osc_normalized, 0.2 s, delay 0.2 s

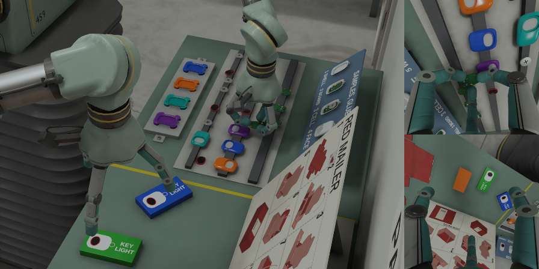R 464 -410 220, 0 0 -100, 0 100 0, 142, tips 0 -82 147, 71 41 147, -71 41 147. L 563 41 24, 1 0 -100, -94 -33 -1, 25, tips 0 19 132, 19 -9 133, -19 -10 133. Camera 821 -1009 946, -26 70 -66, 93 36 2

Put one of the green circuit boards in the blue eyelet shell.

[0.000, 0.000, 0.000, 0.000, 0.000, 0.000, -1.00, 0.000, 0.000, 0.000, 0.000, 0.000, 0.000, 0.000, 0.000, 0.000, -0.159, 0.134, 0.004, -0.010, 0.001, 0.548, 0.86, 0.000, 0.000, 0.000, 0.000, 0.000, 0.000, 0.000, 0.000, 0.000]
